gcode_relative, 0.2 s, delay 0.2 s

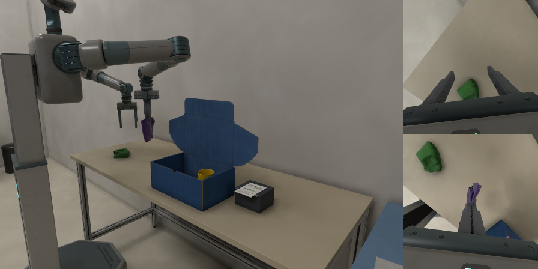R 465 -92 266, 1 0 -100, 70 -71 0, 2. L 508 291 163, 0 0 -100, 87 -49 0, 90. Base. Camera -223 -1454 528, 60 76 -23, 78 -62 0

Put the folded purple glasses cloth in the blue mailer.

T1 G91 G1 X-14.2 Y-34.4 Z0.9 A-0.1 B0.1 C-4.6 S2.6
T2 G91 G1 X-13.7 Y-12.9 Z-2.1 A-0.1 B-0.3 C3.4 S96.2
